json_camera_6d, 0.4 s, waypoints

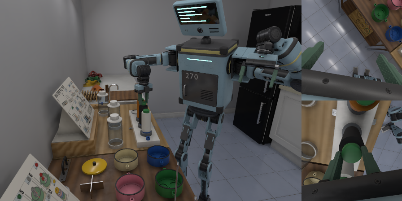R -48 10 1271, -2 94 34, 80 -19 57, 39. L 450 -78 833, -29 96 -2, -79 -23 58, 110. Base. Camera 654, 1 -94 -33
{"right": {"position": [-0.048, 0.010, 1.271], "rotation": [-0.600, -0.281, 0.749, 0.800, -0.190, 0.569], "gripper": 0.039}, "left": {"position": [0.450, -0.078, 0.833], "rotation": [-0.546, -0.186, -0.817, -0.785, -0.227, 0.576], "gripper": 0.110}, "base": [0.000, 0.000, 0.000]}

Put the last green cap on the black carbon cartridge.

{"right": {"position": [-0.048, 0.022, 1.275], "rotation": [-0.608, -0.288, 0.740, 0.793, -0.186, 0.579], "gripper": 0.033}, "left": {"position": [0.450, -0.078, 0.833], "rotation": [-0.544, -0.194, -0.817, -0.785, -0.225, 0.577], "gripper": 0.110}, "base": [0.000, 0.000, 0.000]}
